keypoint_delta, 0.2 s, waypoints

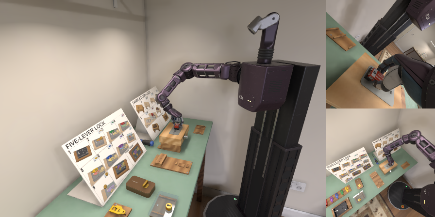R 84 533 1064, 5 100 -8, 93 -8 -36, 21, tips 13 22 104, 20 55 106, 6 55 106, -9 36 47, -18 35 43. Base. Camera 652, -1 37 93, 100 2 0

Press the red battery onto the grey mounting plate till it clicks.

R505500498501497498474503509t501515495i499490497m499492496r501498501l500500500 B500500500
